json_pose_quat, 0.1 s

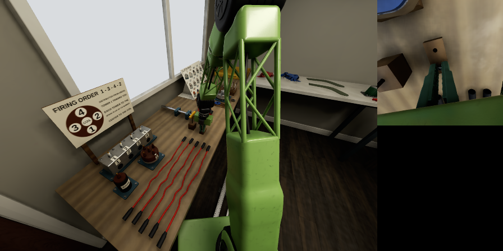R 664 48 13, 0 1 -100, -52 -85 0, 9. Base. Head -4 40. Camera 25 189 605, 77 -6 -64, -7 -100 0
{"arm": {"position": [0.664, 0.048, 0.013], "rotation": [0.003, -0.962, 0.272, 0.001], "gripper": 0.009}, "base": [0.000, 0.000, 0.000], "head": [-0.072, 0.693]}

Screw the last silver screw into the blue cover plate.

{"arm": {"position": [0.664, 0.048, 0.027], "rotation": [0.003, -0.962, 0.273, 0.001], "gripper": 0.006}}
